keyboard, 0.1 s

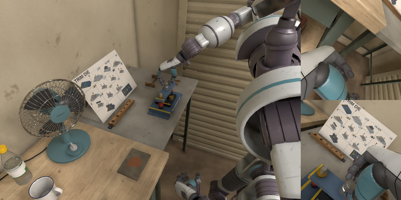R 71 668 1013, -4 100 1, -96 -4 27, 20, tips 21 37 153, 34 78 154, 9 77 154. L 167 917 547, 47 39 79, 84 -49 -25, 40, tips 21 -27 153, 30 -88 155, 6 -88 154. Base. Camera 1695, -2 62 78, 100 4 0

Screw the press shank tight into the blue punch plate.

R> s1 q4
